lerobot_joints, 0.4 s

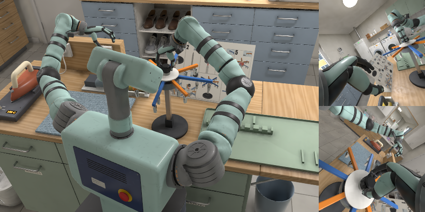R joints 99 26 -48 76 132 -100 15, 453 91 1213, -2 -3 -100, 0 100 -3, 31, tips 12 17 104, 21 61 105, 6 60 105. L joints 57 75 -13 57 164 -110 -4, 516 427 1215, 4 -54 -84, -64 64 -43, 48, tips 13 -9 104, 18 -70 105, 3 -70 105. Torso joints 280. Base. Camera -454 -434 1879, 65 41 -64, 48 -87 -7
{"right_j1.pos": 99.5, "right_j2.pos": 26.0, "right_j3.pos": -47.6, "right_j4.pos": 75.8, "right_j5.pos": 132.1, "right_j6.pos": -99.6, "right_j7.pos": 14.5, "right_grip.pos": 38, "right_thumb_x.pos": 11.9, "right_thumb_y.pos": 17.4, "right_thumb_z.pos": 104.3, "right_index_x.pos": 20.7, "right_index_y.pos": 60.9, "right_index_z.pos": 105.2, "right_middle_x.pos": 5.5, "right_middle_y.pos": 60.4, "right_middle_z.pos": 104.8, "left_j1.pos": 57.0, "left_j2.pos": 75.2, "left_j3.pos": -12.8, "left_j4.pos": 56.6, "left_j5.pos": 163.6, "left_j6.pos": -110.2, "left_j7.pos": -4.3, "left_grip.pos": 59, "left_thumb_x.pos": 12.7, "left_thumb_y.pos": -9.4, "left_thumb_z.pos": 104.3, "left_index_x.pos": 17.8, "left_index_y.pos": -69.7, "left_index_z.pos": 105.2, "left_middle_x.pos": 3.4, "left_middle_y.pos": -69.8, "left_middle_z.pos": 105.3, "t1.pos": 279.9, "forward.pos": 0.0, "left.pos": 0.0, "turn_left.pos": 0.0}

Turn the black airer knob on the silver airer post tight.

{"right_j1.pos": 108.9, "right_j2.pos": 34.0, "right_j3.pos": -62.1, "right_j4.pos": 92.9, "right_j5.pos": 111.0, "right_j6.pos": -91.5, "right_j7.pos": 72.9, "right_grip.pos": 21, "right_thumb_x.pos": 13.9, "right_thumb_y.pos": 21.7, "right_thumb_z.pos": 103.8, "right_index_x.pos": 19.6, "right_index_y.pos": 58.6, "right_index_z.pos": 104.7, "right_middle_x.pos": 5.5, "right_middle_y.pos": 59.1, "right_middle_z.pos": 104.4, "left_j1.pos": 56.9, "left_j2.pos": 75.1, "left_j3.pos": -12.8, "left_j4.pos": 56.4, "left_j5.pos": 163.6, "left_j6.pos": -110.3, "left_j7.pos": -4.4, "left_grip.pos": 59, "left_thumb_x.pos": 12.9, "left_thumb_y.pos": -9.1, "left_thumb_z.pos": 104.4, "left_index_x.pos": 17.7, "left_index_y.pos": -69.8, "left_index_z.pos": 105.1, "left_middle_x.pos": 3.4, "left_middle_y.pos": -70.0, "left_middle_z.pos": 105.8, "t1.pos": 280.3, "forward.pos": 0.0, "left.pos": 0.0, "turn_left.pos": 0.0}
